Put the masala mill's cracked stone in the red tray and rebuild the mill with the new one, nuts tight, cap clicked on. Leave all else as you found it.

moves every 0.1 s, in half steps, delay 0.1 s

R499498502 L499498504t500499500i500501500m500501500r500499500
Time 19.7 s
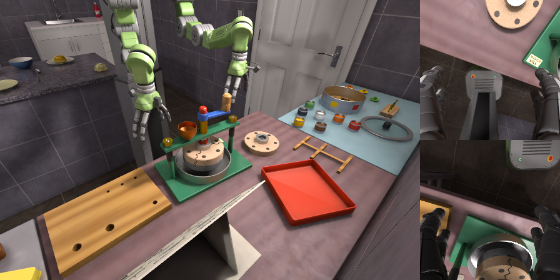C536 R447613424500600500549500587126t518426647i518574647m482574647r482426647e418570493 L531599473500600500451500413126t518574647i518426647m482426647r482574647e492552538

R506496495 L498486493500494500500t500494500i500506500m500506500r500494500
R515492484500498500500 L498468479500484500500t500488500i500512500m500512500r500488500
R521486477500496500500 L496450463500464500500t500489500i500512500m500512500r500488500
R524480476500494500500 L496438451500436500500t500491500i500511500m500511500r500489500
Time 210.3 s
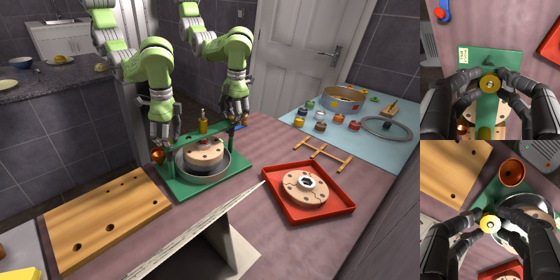C536 R469600387500600499529501596016t518484647i518515646m482515647r482485647e425560447 L523600424501600500560499420016t519516646i518484646m482484647r482517646e495553495

R500498502500514500500t500505500i500496500m500495500r500504500 L498498502500514500500t500497500i500504500m500504500r500497500
R500498502500514500500t500502499i500498499m500497499r500503499 L500498502500514500500i500503501m500503501
R500498502500520500500t500504498i500492497m500491497r500508497 L500500502500516500500t500497501i500502501m500503501r500498501
R500498502500552500500t500506497i500491496m500490496r500509496 L500500504500522500500t500502500i500498500m500498500r500496500
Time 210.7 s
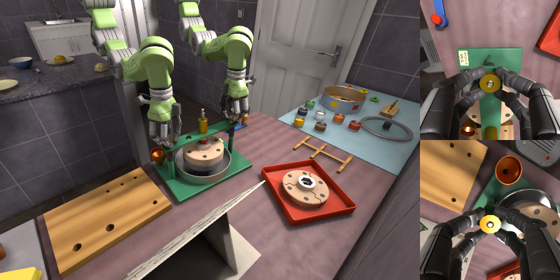C536 R469600387500600500540500592011t518486647i518513646m482513647r482488646e425559447 L523600424500600500550500414012t519513646i518486647m482487647r482514646e495552495

R500498502500586500500i500491497m500490496 L498500504500530500500t500498499i500505498m500505498r500496499
R500498502498602500500t500507498i500491497m500490496r500509497 L500500504500532500500t500494497i500511495m500509496r500492496
R500496502498604500500t500507497i500490496m500489495r500510496 L500500502500532500500i500510497r500493497
R500496502500604500500t500508497i500488496m500488495r500511496 L500498502500532500500i500508497r500493497
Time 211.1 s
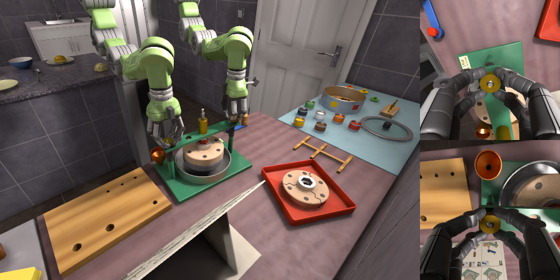C536 R469600387500600499590501544008t518488646i518512646m482511646r482490646e425555448 L523600424500600500529500404008t519512645i518488646m482489645r482512646e495551495

R500496502500606500500i500488495m500488495r500512495 L500498502500534500500t499496499m500506498
R500496502500606500500m500488495 L500498502498534500500
R500496502498604500500 L500498504498534500500
R498496502498604500500e500488498 L500498502500532500500t500495498i500509497m500508497r500492497
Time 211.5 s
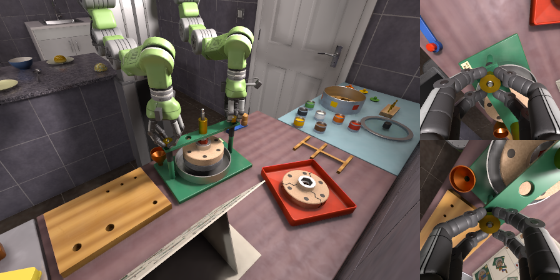C536 R469600387499600500597501477007t518488646i518511646m482510646r482490646e425551449 L523600424500600499508499400009t519512646i518488646m482489646r482512646e495550495

R498496502500606500500 L498498502500532500500t500496498i500507497m500506497r500494497
R500496502500606500500 L498498502500532500500
R500496502500606500500 L500498502500534500500i500508497
R500496502498606500500 L500498502500534500500m500506498r500494498
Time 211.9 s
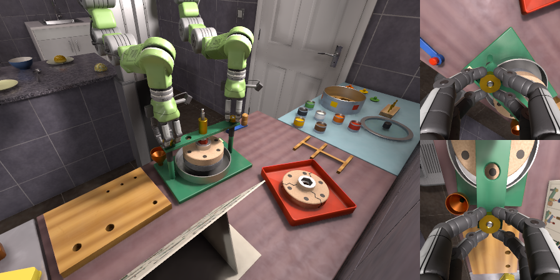C536 R469600387499600501544501410007t518488646i518511646m482510646r482490646e424546449 L523600424500600500480500402008t519512645i518488646m482489645r482512645e495549495

R500496502498606500500t500506497i500491496m500491496r500510496 L500498502498532500500
R500496502498606500500t500508497i500490496m500489495r500511495 L498498502498532500500t499495499i500509497m500508498r500493498
R500496502500606500500t500507497i500492497m500490496r500509496e502496498 L498498502500534500500t499494498i500511496m500510497r500491497
R500496502500606500500i500491496m500489495r500510495 L500498502500534500500t500493497i500512495m500511496r500490496
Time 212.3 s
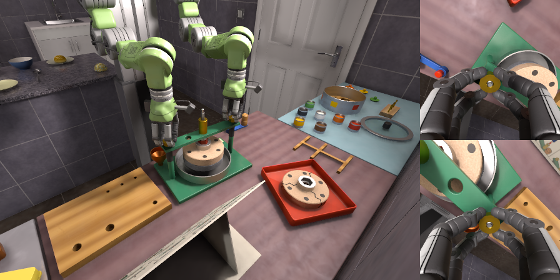C536 R469600387499600501468501405006t518487646i518509645m482511646r482491646e424543449 L523600424500600500456500410008t519512646i518488646m482489646r482512646e495548495

R500496502500606500500t500508497m500487495e502504498 L500498502500532500500e502496498
R500496502498606500500t500509497r500510496 L498498502500532500500
R500494502498600500500t500509496i500492497e500496500 L498498502500530500500
R500494502500566500500t500510496m500486494 L500498502500520500500
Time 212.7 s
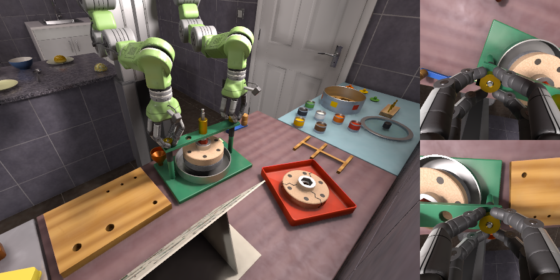C536 R469600387500600501416500445005t518487646i518508645m482511646r482492645e424543449 L523600424500600500438500421007t519511645i518488646m482490646r482512645e495548495

Rr500507497
Ri500489495m500489495r500508496 Lt499496498i500510496m500507497r500492497
Lt499497499i500509497m500506498r500494498
L498498502500508500500t499495498i500511496m500508497r500492497
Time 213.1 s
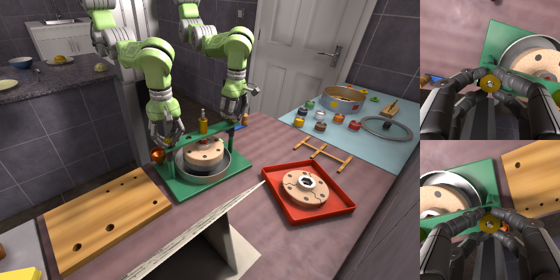C536 R469600387500600501408501461007t518486647i518509645m482510646r482494645e424543449 L523600424500600500434500425008t519511645i518488646m482490646r482512646e495547495

L498498502500546500500t499494497i500512495m500510496r500490496
L498498502500580500500t499495498i500510496m500508497r500492497
L498498502500562500500t499494498i500512495m500509496r500491496
L498498502t499496498i500510496m500507497r500492497
